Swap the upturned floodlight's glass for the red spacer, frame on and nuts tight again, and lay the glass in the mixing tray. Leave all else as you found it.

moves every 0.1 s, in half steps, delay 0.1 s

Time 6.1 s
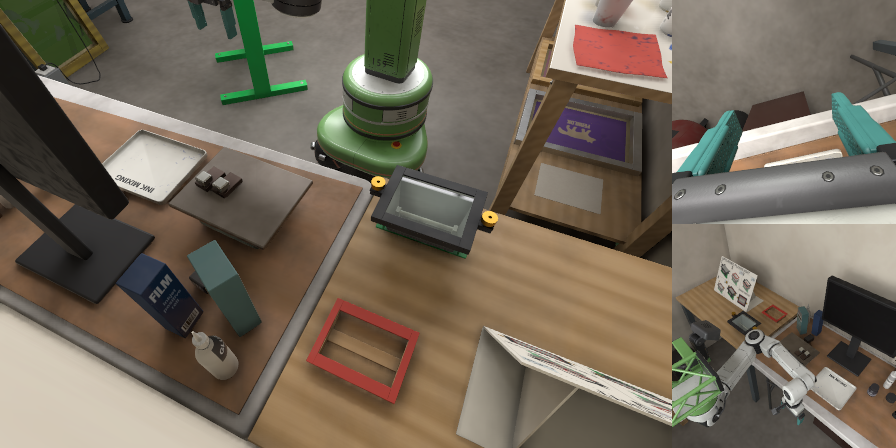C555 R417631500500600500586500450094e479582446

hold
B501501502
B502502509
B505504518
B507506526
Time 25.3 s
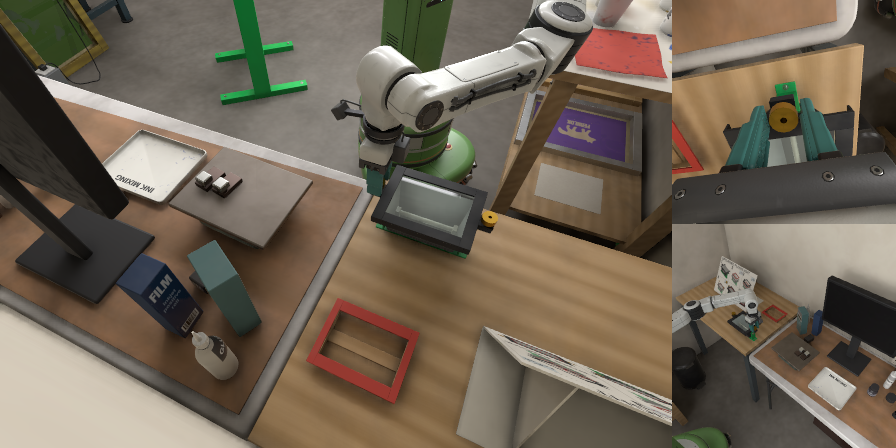C555 R517644375500600500550500586034e590591411

R500500500500616500500
R500500500500616500500
R500498500501614498500e496492499
R500500500501614498500
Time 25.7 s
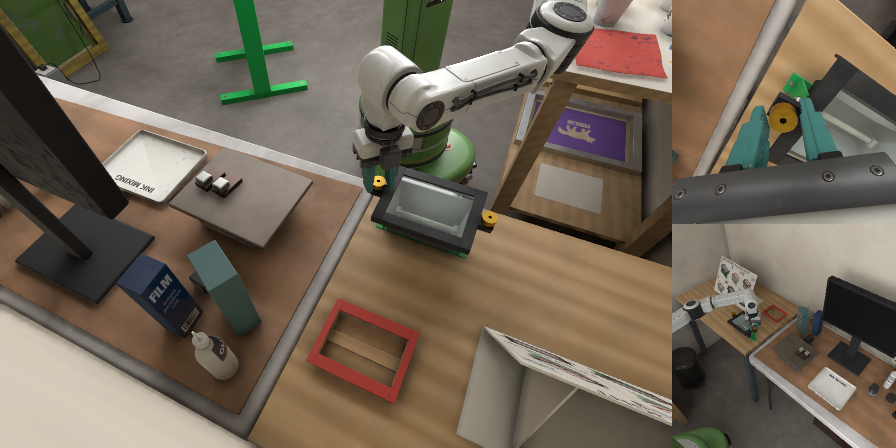C555 R517644375500600500598500520034e591592411

R499498502500614500500
R500500500500614500500
R500498500500614500500
R500500500501614498500e498492499
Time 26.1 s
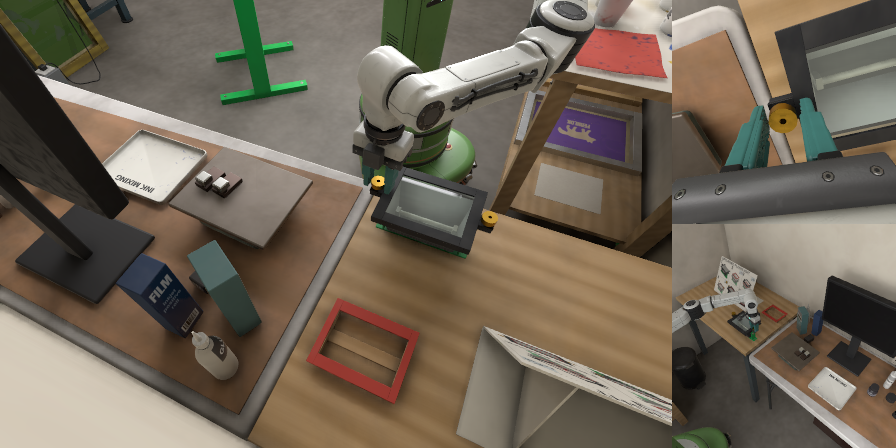C555 R517644375500600500581500441034e591591411

R500500500501616498500
R500498500500616500500
R500500500500614500500
R500500500500614500500e501496498
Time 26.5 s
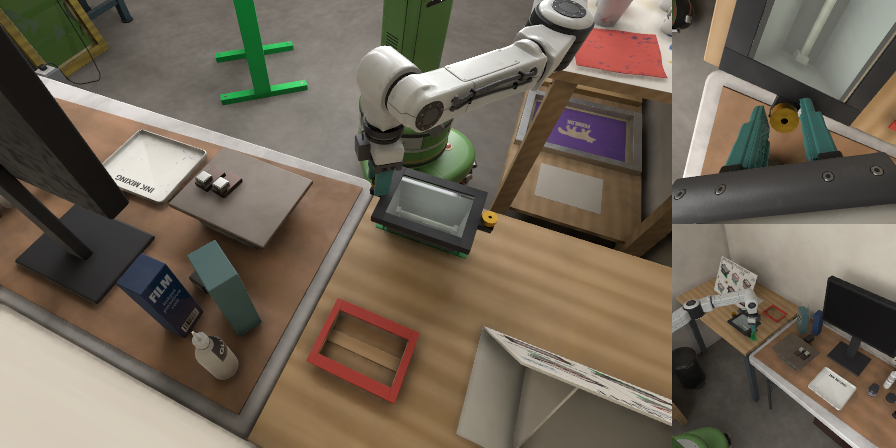C555 R517644375500600500510500401034e590590411

R499500502500614500500
R500498500500614500500
R500498500500614500500
R500498500500616500500
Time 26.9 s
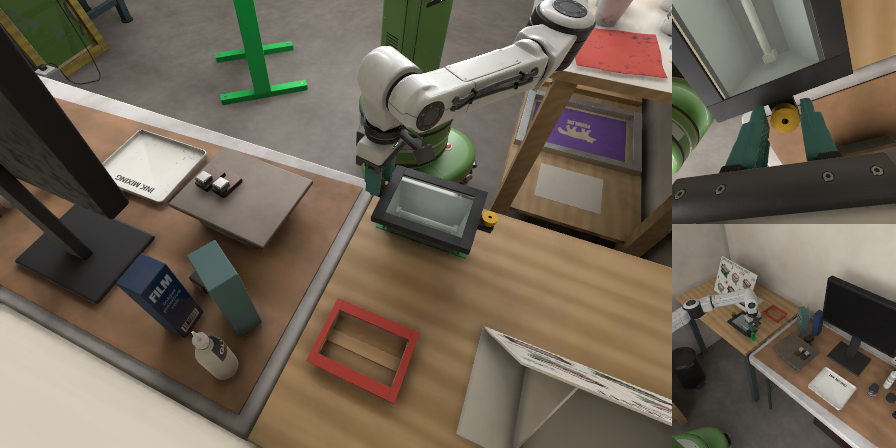C555 R517644375500600500434500425034e591590411

R500500500500616500500
R500500500501614498500
R499500502501614498500
R500500500500614500466
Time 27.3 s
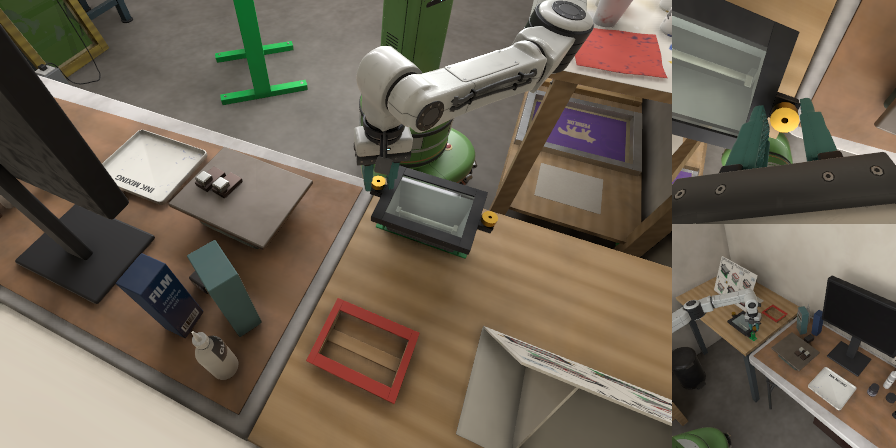C555 R517644375501600500400501499034e590591411

R500500500500614500500
R500500500500600500500
R499498502500522500500
R502498501500438500500
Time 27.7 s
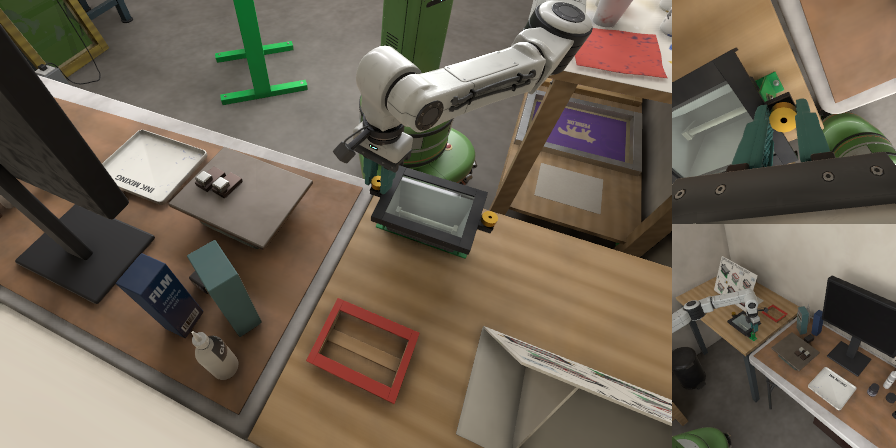C555 R517644375500600500425500566026e590592411

R500498500500394500500
R500498500500386500500
R500498500500384500500
R502498501500386500500
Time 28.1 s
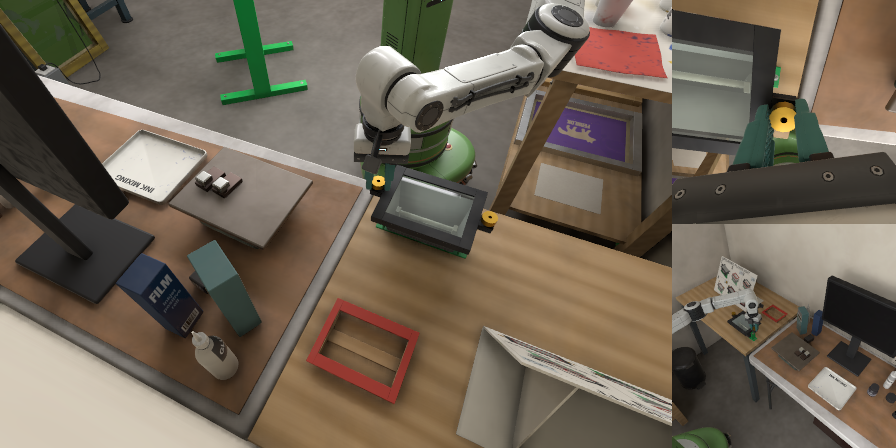C555 R516644375500600500400500498025e590593411

R502498501500386500500
R502498501498384499500e506468495
R502498501498384499500
R502498501498386499500
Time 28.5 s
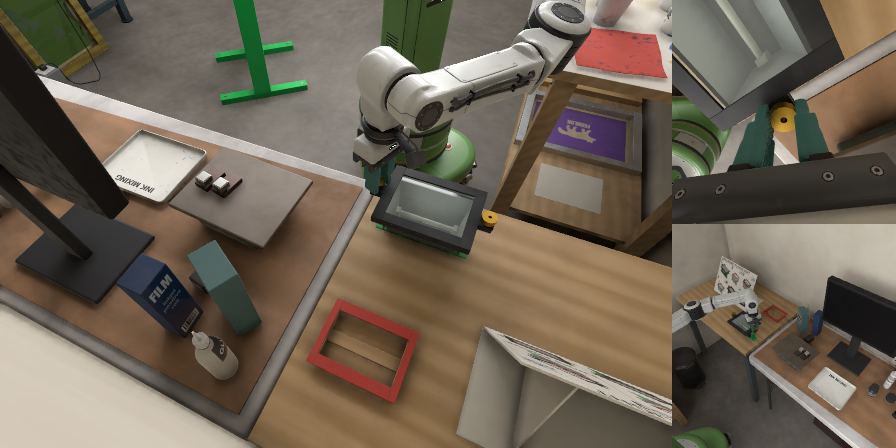C555 R516644375500600500435500424025e590592411

R502498501500386500500e503498497
R502498501500384500500
R502498501498384499500
R502498501498386499500e503498497
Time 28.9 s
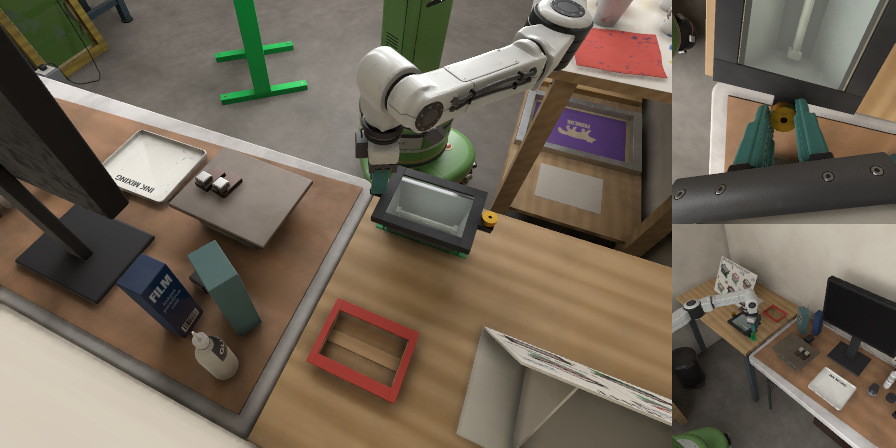C555 R516644375500600500513500401025e590590411

R502498501500386500500
R504498501500386500500
R504498501498384499500e503498497
R502498501500384500500
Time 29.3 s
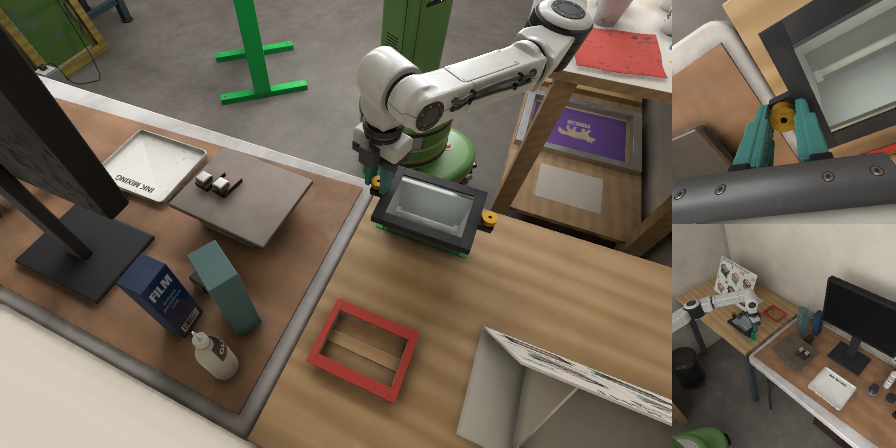C555 R516644375500600500582500442025e590591411

R501498503500386500500
R501498503500386500500e501498498
R501498503500386500500
R501498503500386500500
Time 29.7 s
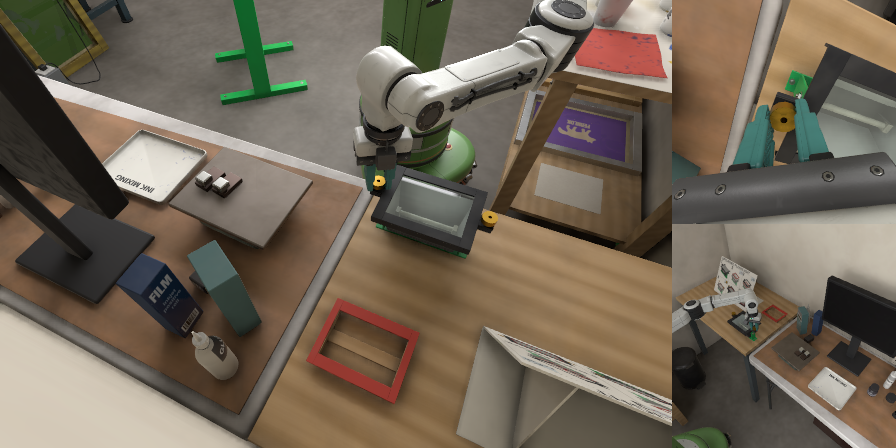C555 R516644375500600500598500522025e590591411

R501498503500384500500
R501498503500384500500e503498499
R501498503500386500500
R501498503500386500510
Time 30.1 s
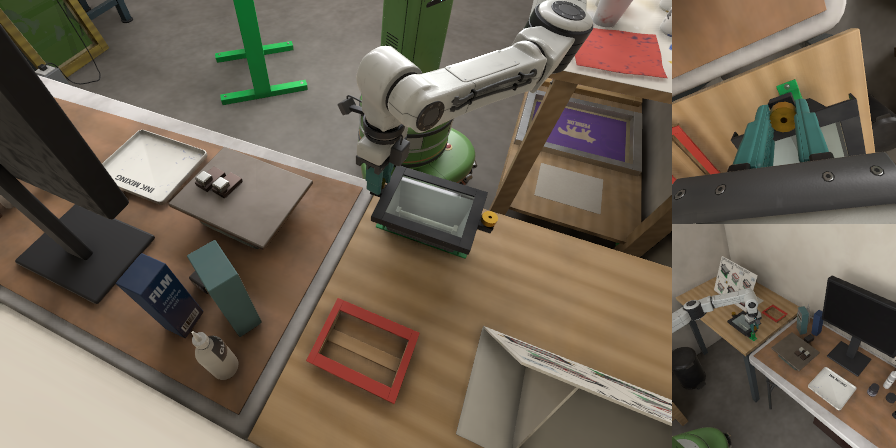C555 R517644375500600500549500587025e590591411

R500498500500386500509e503500499
R500498500498392499500
R500500500498432499500
R499500502500474500500
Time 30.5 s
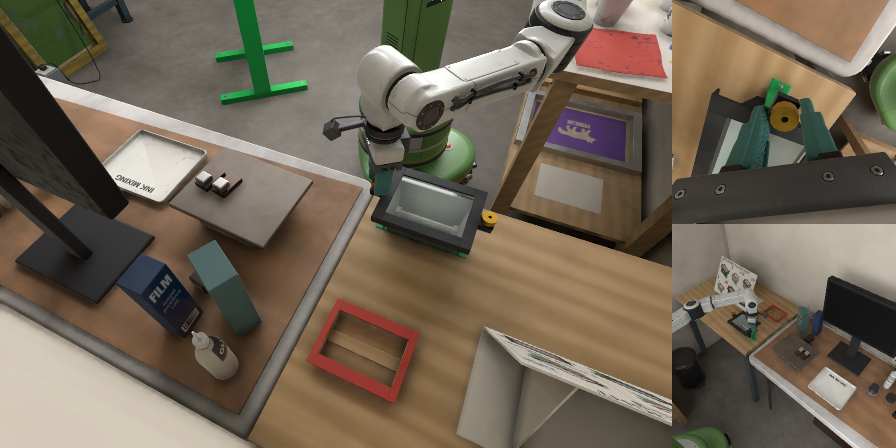C555 R517644375500600500474500596034e590591411

hold
hold
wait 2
R500500500500546500500
R500500500500592500500e503496499
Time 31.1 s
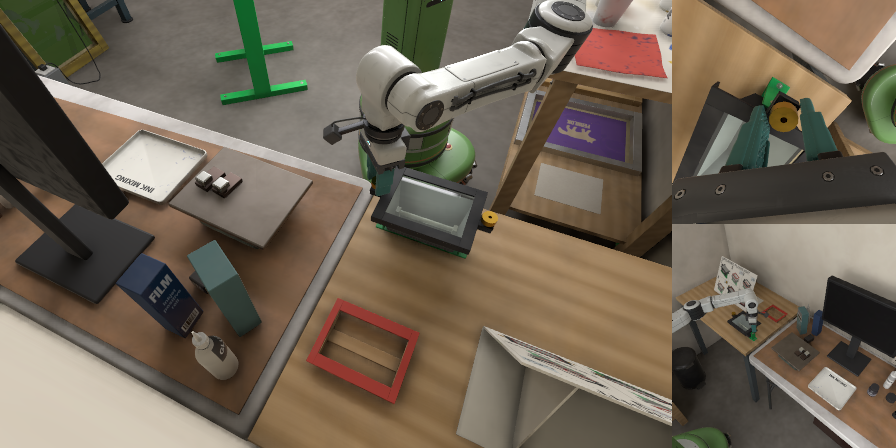C555 R517644375500600500469500595034e590591411

R500498500500614500500
R502498501500614500500
R499500502500614500500
R500500500501614498500e498496499
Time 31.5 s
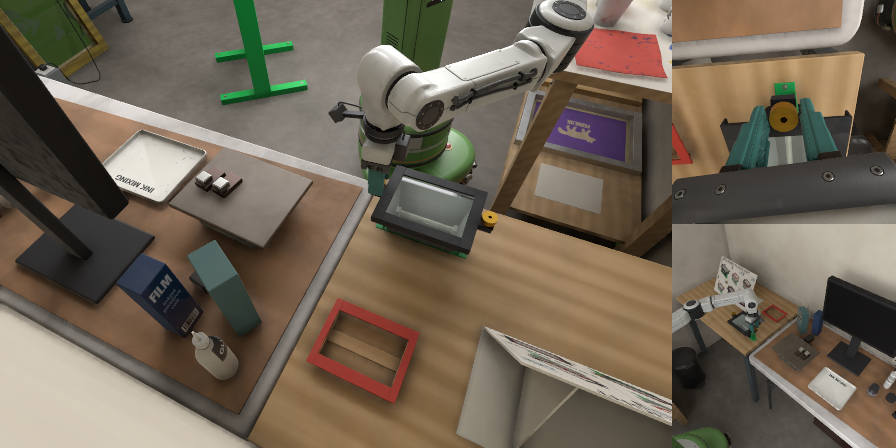C555 R517644375500600500541500591034e591591411

R500498500501616498500
R500498500500616500500
R500500500502614501500e501498498
R500500500500614500500
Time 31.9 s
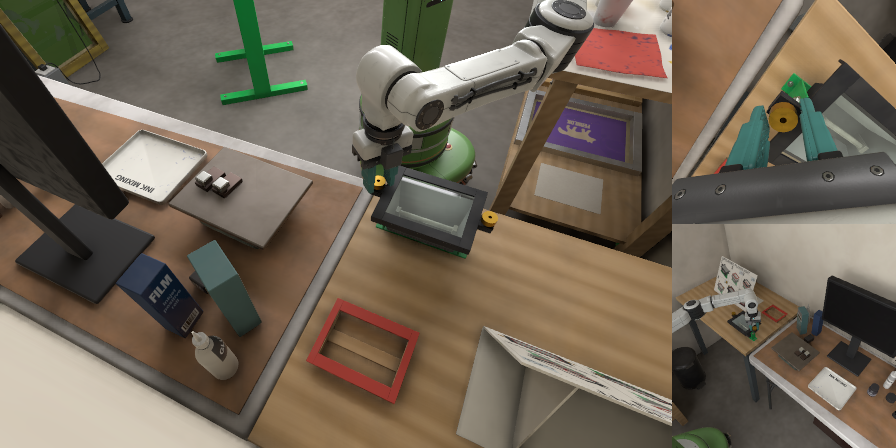C555 R517644375500600500595500530034e591591411

R500498500500614500500
R500500500500614500500e498496499
R500500500501614498500
R499498502500614500500
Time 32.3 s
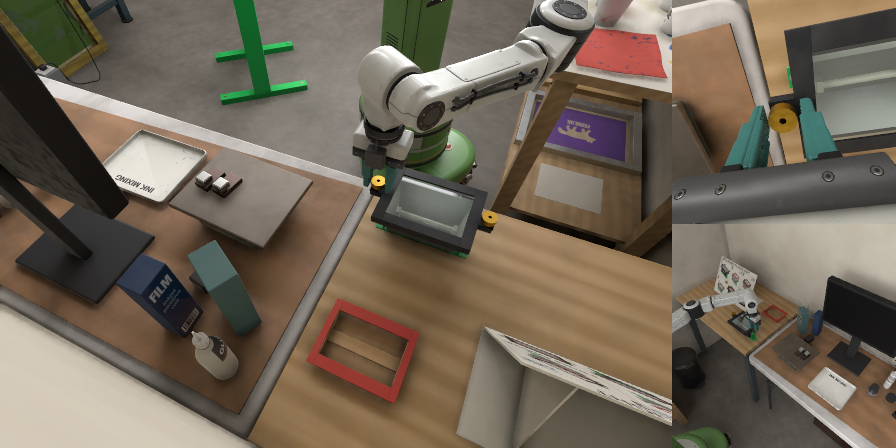C555 R517644375500600500587500450034e591590411

R500500500500614500500
R500498500500616500500e501496498
R499498502500616500500
R500498500500614500500
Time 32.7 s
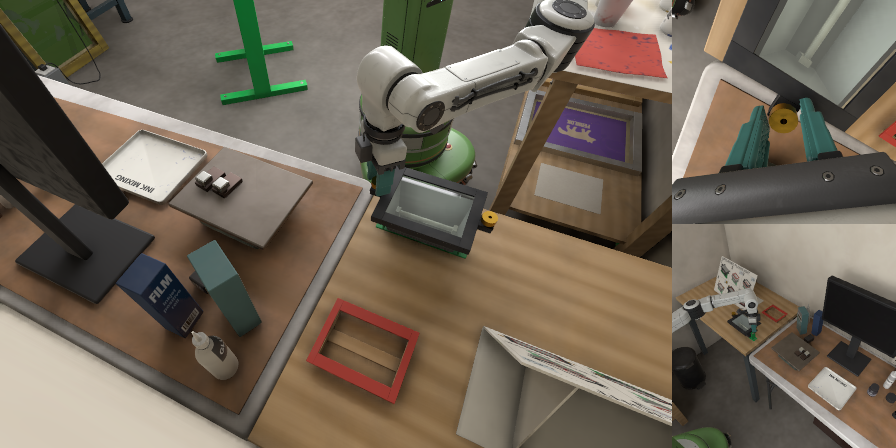C555 R517644375500600500521500402034e590590411

R500500500500614500500
R500500500500614500500
R500500500500614500500e501494498
R500500500500614500500
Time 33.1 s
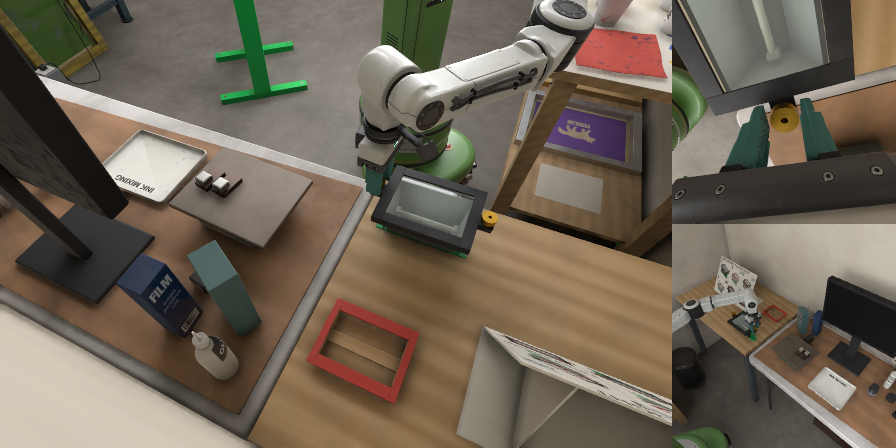C555 R517644375500600500442500419034e590591411

R500498500500616500500
R500500500500616500500
R500500500500614500500
R500500500500614500466
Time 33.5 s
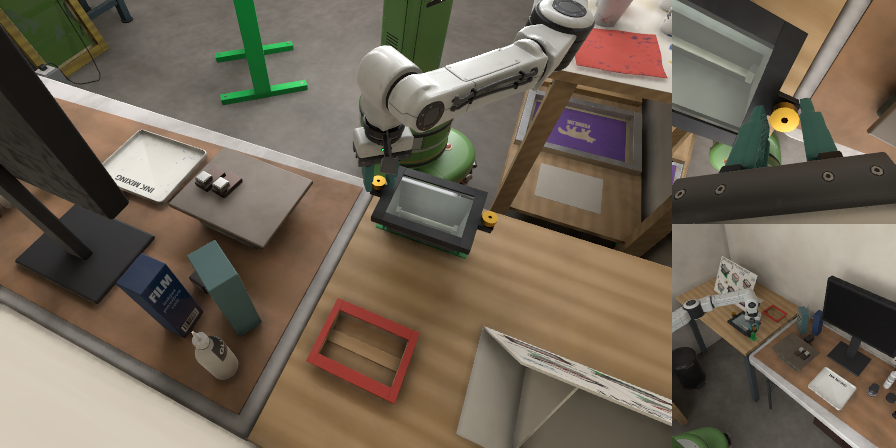C555 R517644375500600500401500489034e590590411

R499498502500614500500
R499498502500600500500
R502500501500522500500
R500500500500438500500
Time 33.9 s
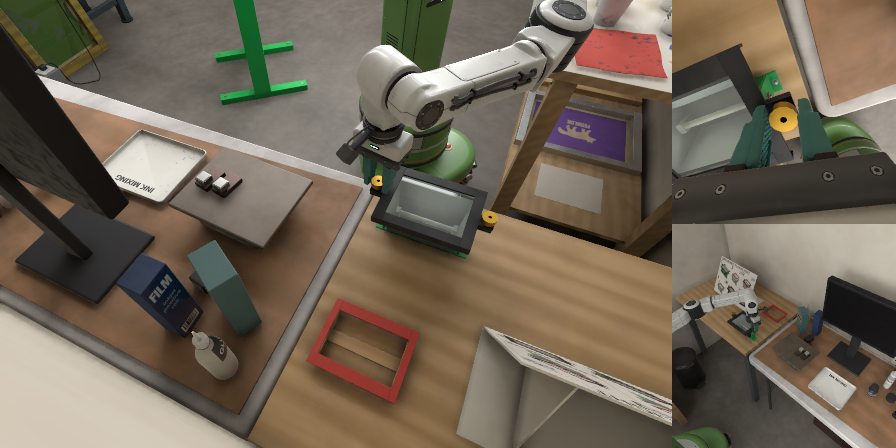C555 R517644375500600500423500563027e590591411

R500500500500394500500
R500500500500386500500
R500500500500386500500
R502500501498384499500
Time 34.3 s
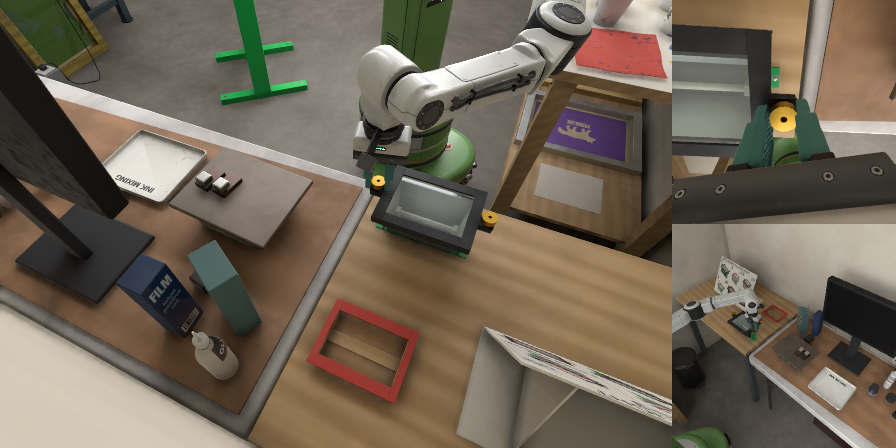C555 R516644375500600500400500508026e590592411

R502500501498384499500
R502500501500386500500
R502500501500386500500
R502500501500384500500e506468495
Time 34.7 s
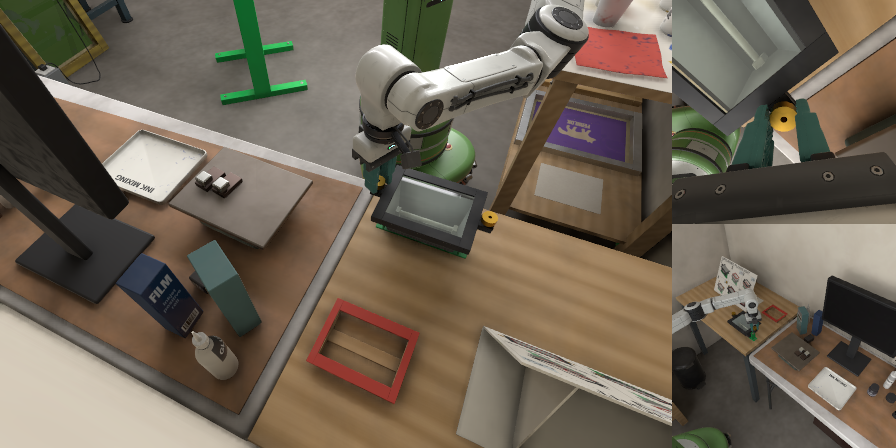C555 R516644375500600500427500432026e590594412

R502500501500384500500
R502500501500386500500
R502500501500386500500e501498498
R502500501500384500500
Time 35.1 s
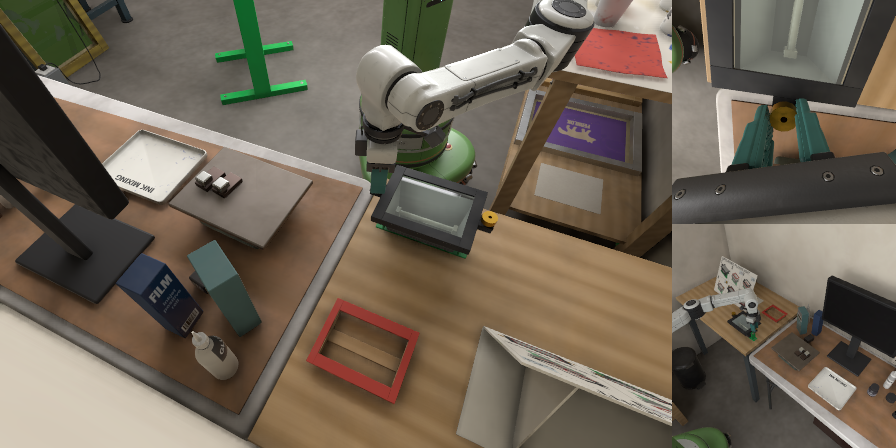C555 R516644375500600500502500400026e590590411

R504500501500384500500
R504500501500386500500e501500498
R504500501501386498500
R501500503501386498500
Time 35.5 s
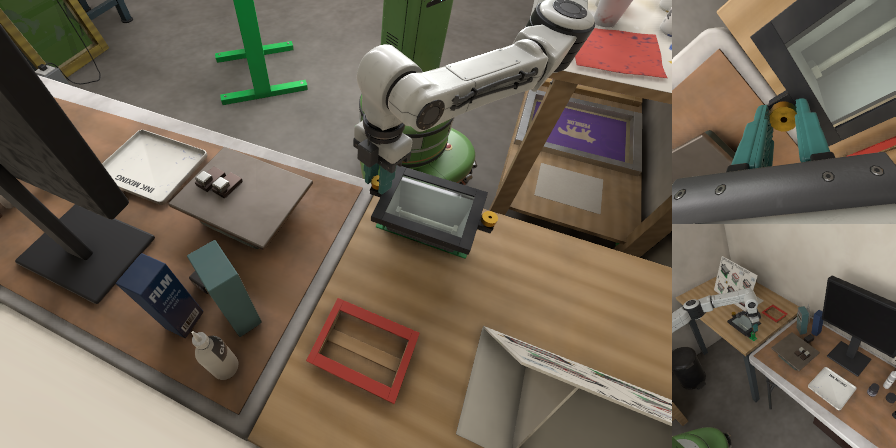C555 R516644375500600500575500434026e591590411

R501500503500386500500e501500498
R501500503500386500500
R501500503500384500500
R501500503500384500500e501500498
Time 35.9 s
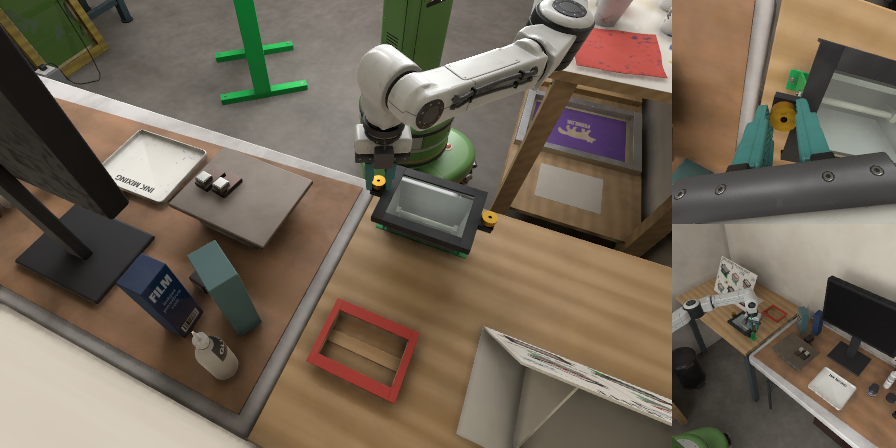C555 R516644375500600499599500511026e590590411

R501500503500386500500
R501500503500386500500
R501500503499386502500
R501500503499386502510e503498497
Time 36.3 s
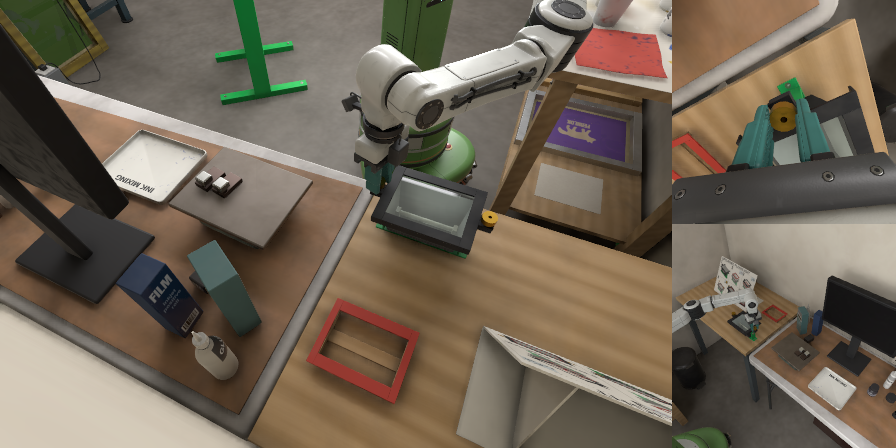C555 R517644375501600500558500582026e590591411

R499500502500384500508
R500500500500392500500
R500500500500432500500
R502500501500474500500
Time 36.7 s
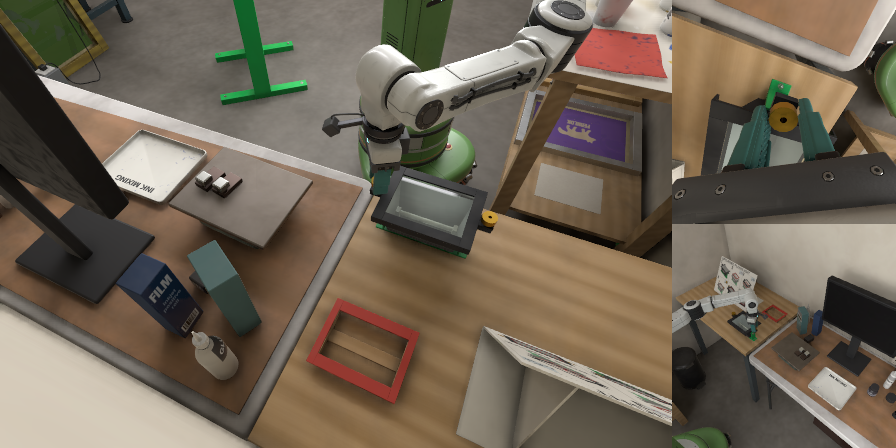C555 R517644375500600500480500598036e590591411

hold
hold
hold
hold
R500498500500546500500
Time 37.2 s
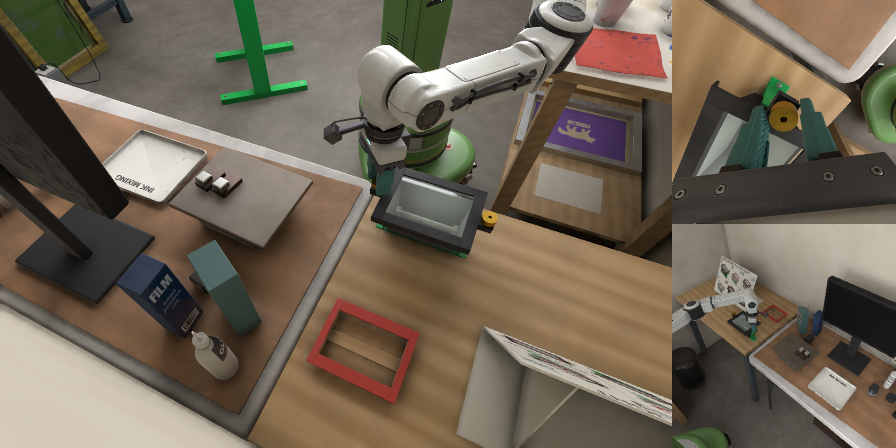C555 R517644375500600500469500595034e590591411

R500498500500592500500e503494499
R500500500500614500500
R500500500500614500500
R500500500500614500500e501496498
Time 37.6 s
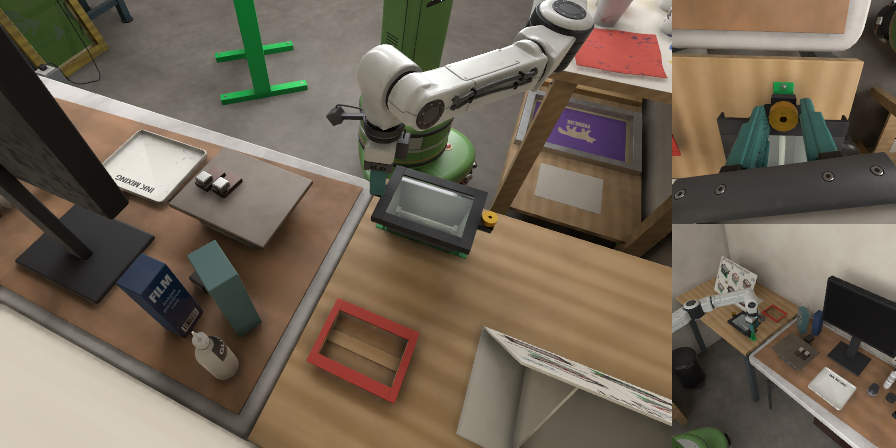C555 R517644375500600500532500595034e590591411

R500498500500614500500
R500498500500616500500
R499500502501616498500
R499500502501614498500e498496499
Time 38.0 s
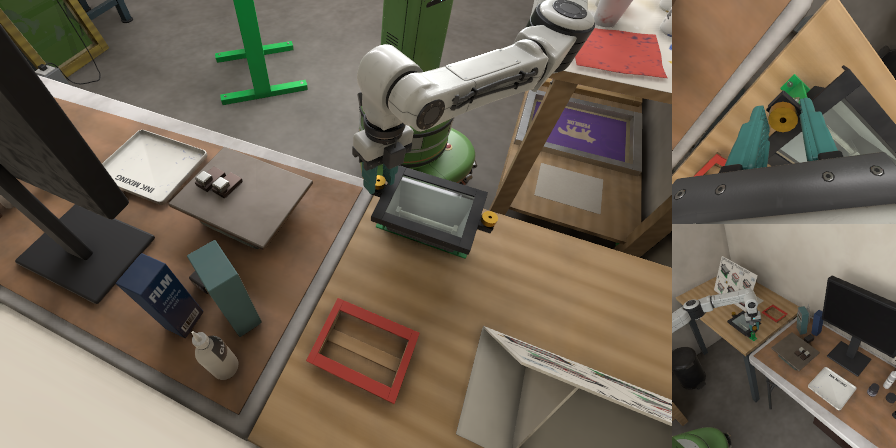C555 R517644375500600500592500540034e591591411

R500500500500614500500
R501498498500614500500
R500500500500614500500
R499498502501614498500e498494499
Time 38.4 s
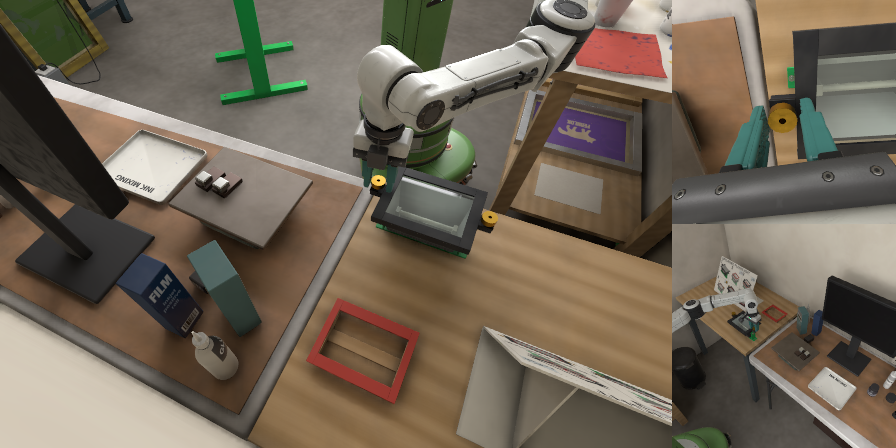C555 R517644375500600499591500459034e591591411

R500500500501614498500
R500498500500616500500
R500500500500616500500
R500498500500614500500e501496498
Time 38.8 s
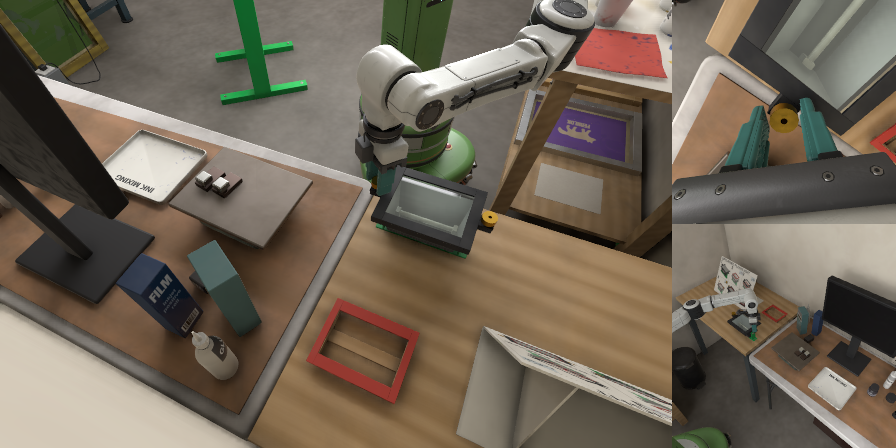C555 R517644375500600500531500405034e590590411

R499500502501614498500
R500500500500614500500
R500500500500614500500e501498498
R500498500500614500500
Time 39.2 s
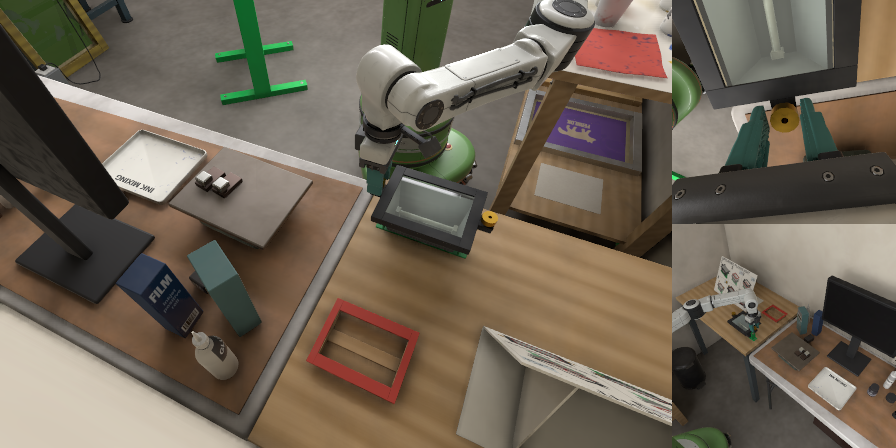C555 R517644375500600500450500413034e590590411

R500498500500616500500
R500500500500616500500
R500500500500614500500
R500498500501614498500
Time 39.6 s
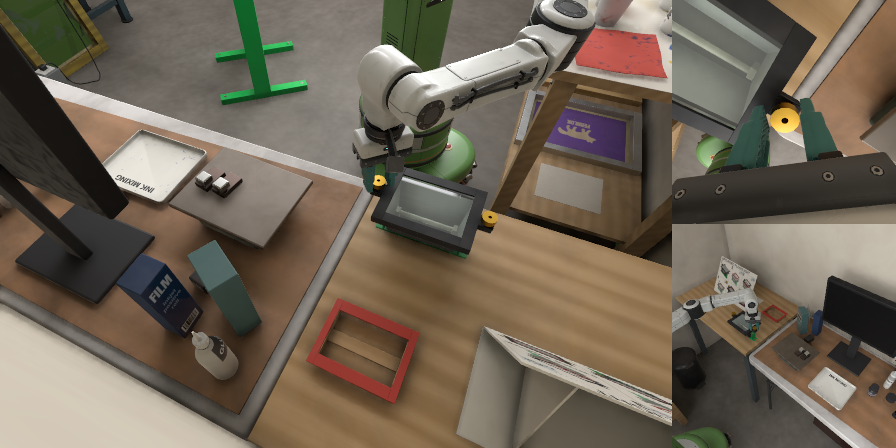C555 R517644375500600500402500479034e591590411

R500500500501614498466
R499500502500614500500
R500500500500600500500
R500500500500526500500
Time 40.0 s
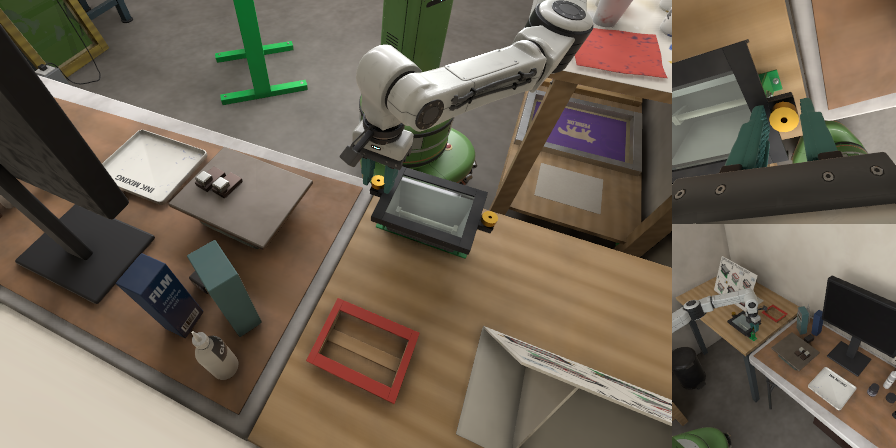C555 R517644375500600500418500557034e590591411

R499500502500446500500
R500500500500404500500
R502500501500394500500
R502500501500394500500
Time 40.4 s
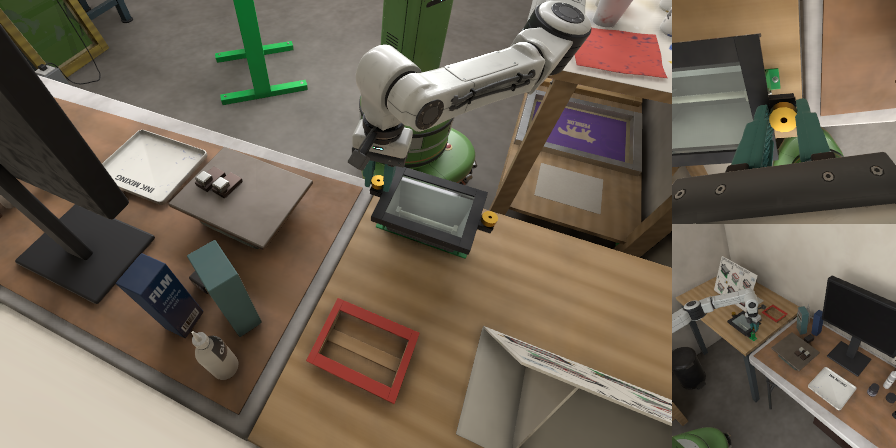C555 R516644375500600500403500524027e590592411

R502500501500394500500
R502500501500394500500
R502500501498394499500
R502500501498394499500
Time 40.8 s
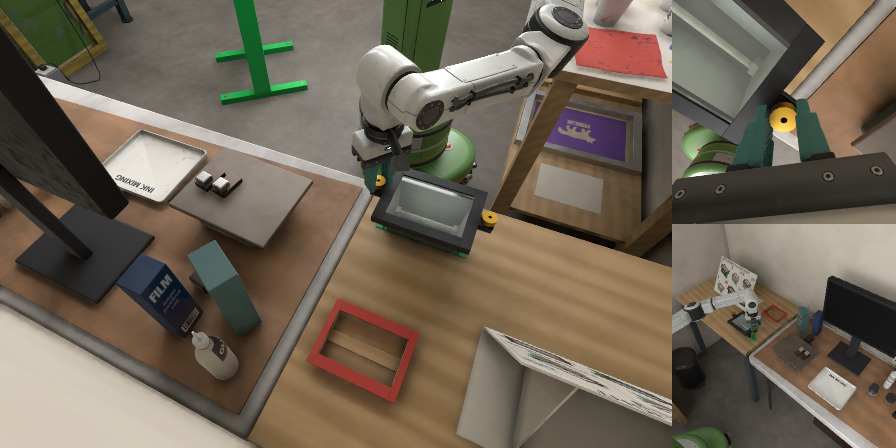C555 R516644375500600500414500449027e590593411

R502500501500396500500
R502500501500396500500e506466495
R502500501500394500500
R502500501498394499500
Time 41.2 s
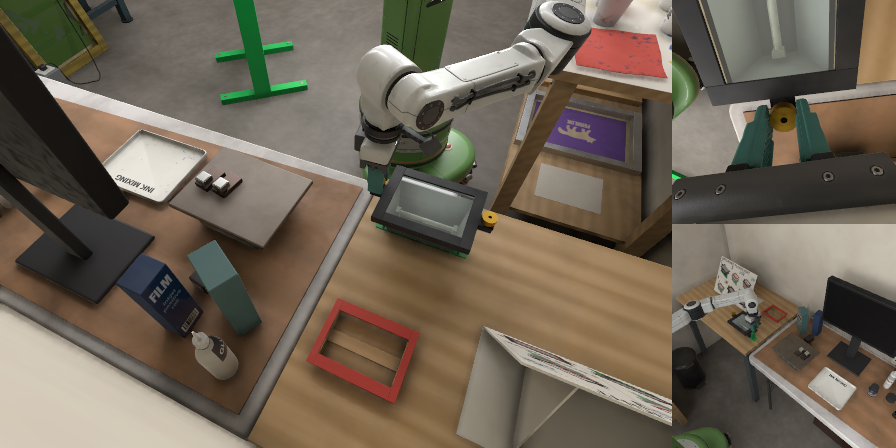C555 R516644375500600500473500404027e590592411

R502498501498394499500
R502498501500394500500e501494498
R502498501500394500500
R502498501500394500500
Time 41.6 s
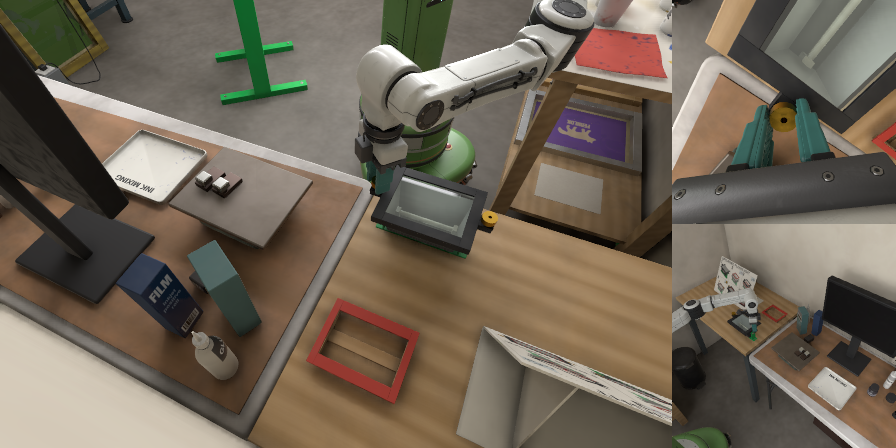C555 R516644375500600500548500412027e590590411

R502498501500394500500
R502498501500396500500e501498498
R502498501500396500500
R502498501500394500500
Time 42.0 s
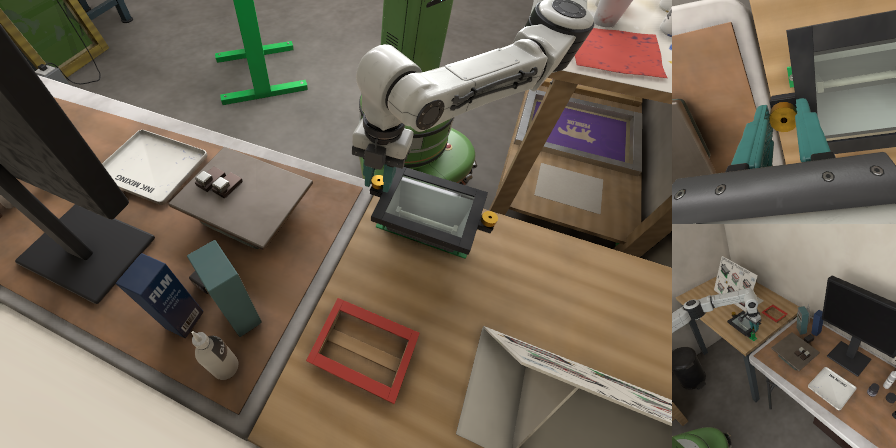C555 R517644375500600500595500470027e590590411

R502500501500394500500e501498498
R501500503500394500500
R501498503500402500500
R502494501500438500500
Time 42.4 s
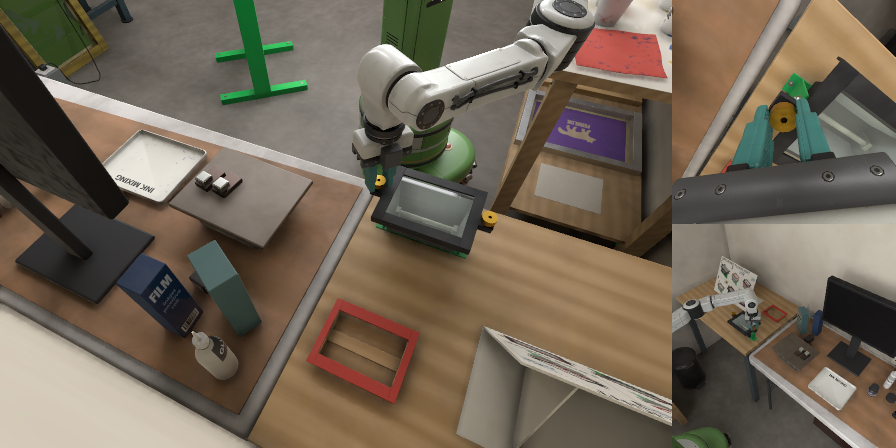C555 R517644375500600500590500544027e591590411

R500492500500476500500
hold
R499496502
hold
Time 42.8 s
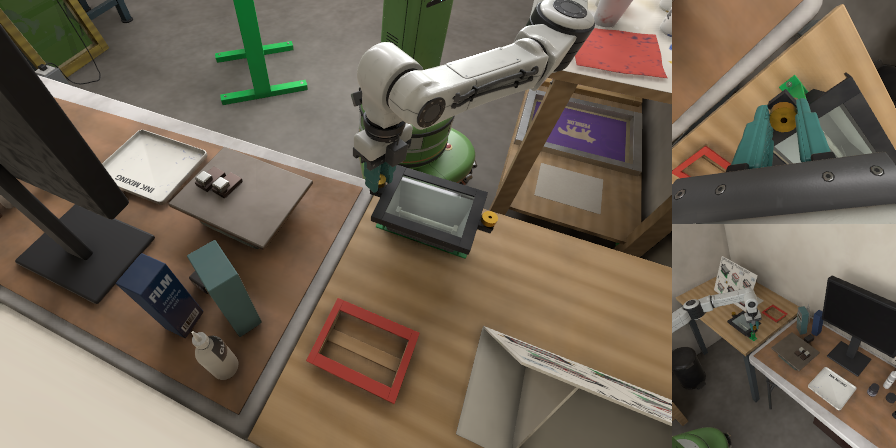C555 R517643375500600500580500561027e590590411

hold
R502484501
R509472499500506500500
R544476495500536500500e543484484
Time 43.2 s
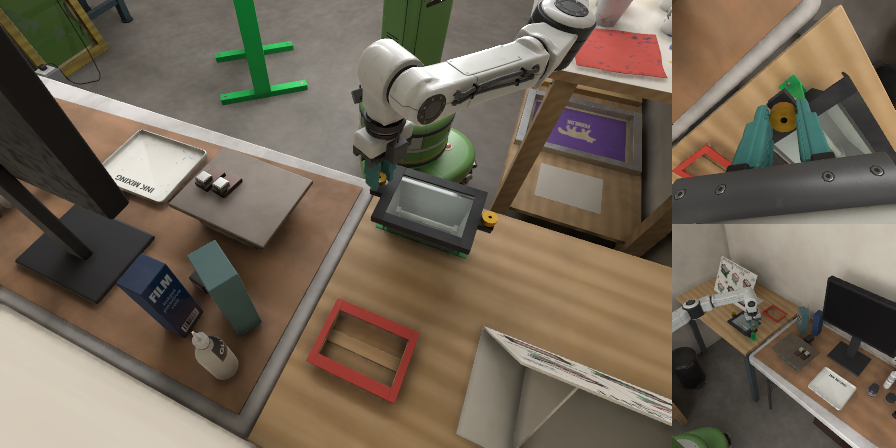C555 R517641375500600500580500560027e591590411

R581490490501568498500
R607496487501584498500
R609496488502590501500
R611500489503592499500e607506487
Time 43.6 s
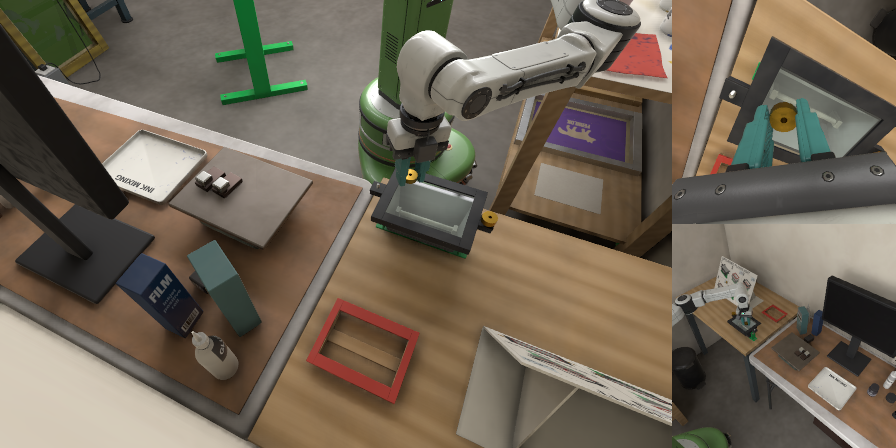C555 R534638373500600499599500515027e606588407

R611500489501592498500
R611500489501590498500
R611502487503590499500
R609500488502592501500e595496511
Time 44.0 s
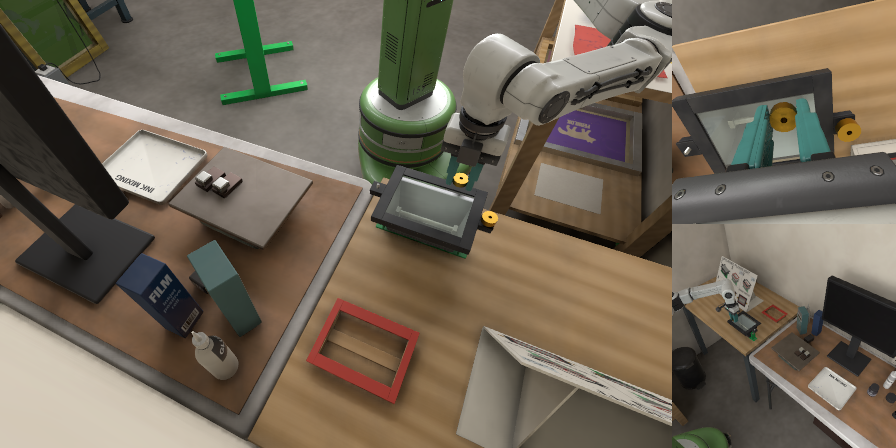C555 R557638370500600500587500451027e628590406

R606504489500592500500e593496517
R598512489500592500500e581500517
R585522489501588498500
R569538493501570498500
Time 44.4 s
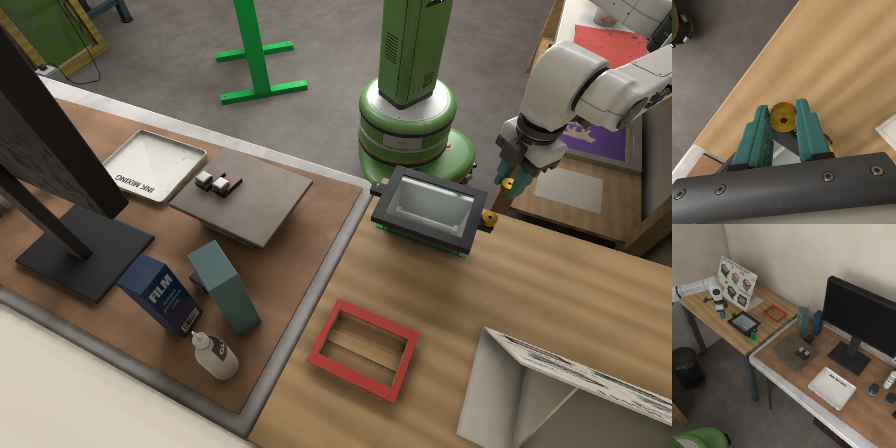C555 R579640368500600500538500408027e648590409

R556554495500548500500
R542570494500526500500
R528582496
R515594498e510546509
